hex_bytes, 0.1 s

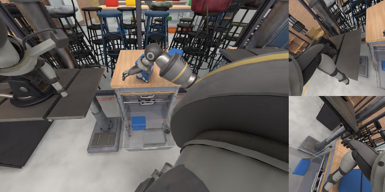R -51 354 438, 6 99 10, -97 3 22, 81, tips 13 -31 89, 18 110 90, 3 110 91, -11 111 88, -26 104 71. L -246 184 212, 3 100 9, 70 4 -71, 81, tips 13 10 103, 18 -89 104, 3 -90 105, -11 -90 102, -24 -88 86. Head -48 47. Camera 1258, 0 73 68, 100 0 0

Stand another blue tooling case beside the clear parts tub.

70D7CC7517E58167C5000800800800800800800800800800800800800800800800800800800800800800000800800800800800800800800800800800800800800800800800
